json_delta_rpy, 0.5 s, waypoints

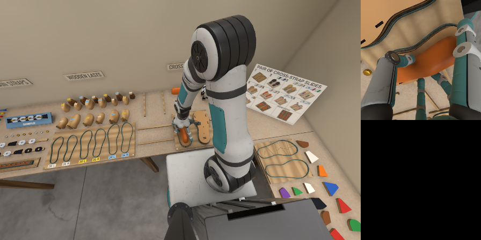R 391 109 70, 1 0 -100, -14 99 0, 46, tips 0 -32 147, 100 -33 140, 18 24 146, -18 26 147, -99 -32 141. Base. Camera 8 178 862, 49 -7 -87, -15 -99 0

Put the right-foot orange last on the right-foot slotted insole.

{"arm": {"position": {"x": 79.4, "y": -15.1, "z": 58.6}, "rotation": {"roll": 1.1, "pitch": -2.9, "yaw": -19.6}, "grip": 0.55, "thumb": {"thumb_x": 0.0, "thumb_y": -20.2, "thumb_z": -0.3}, "index": {"index_x": 12.3, "index_y": -3.5, "index_z": -9.8}, "middle": {"middle_x": 13.1, "middle_y": 18.2, "middle_z": 0.6}, "ring": {"ring_x": -13.3, "ring_y": 17.2, "ring_z": 0.1}, "little": {"little_x": -13.1, "little_y": -4.7, "little_z": -11.5}}, "base": {"forward": -0.6, "left": -0.6, "turn_left": 0.0}}
